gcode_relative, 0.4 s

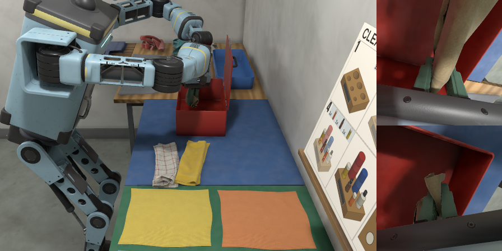R 462 60 117, -16 -1 -99, -87 -47 15, 8. L 466 245 117, -18 -1 -98, -97 -15 18, 23. Base. Camera 460 -1313 769, -1 87 -48, 100 1 0

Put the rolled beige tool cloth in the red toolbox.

T1 G91 G1 X-1.0 Y0.8 Z-31.8 A0.0 B0.0 C0.0 S5.7
T2 G91 G1 X-0.6 Y0.0 Z-32.3 A0.0 B0.0 C0.0 S14.6
